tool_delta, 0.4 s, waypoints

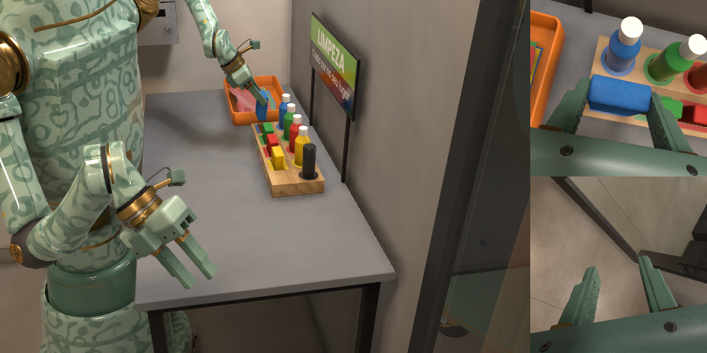R -105 549 608, 60 77 -23, 71 -64 -28, 41. L -14 617 1466, 58 81 10, 17 0 -98, 57. Base. Camera 763, 0 52 85, 100 0 0

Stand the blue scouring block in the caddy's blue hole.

R500500500 L483497522500511500497 B500500500
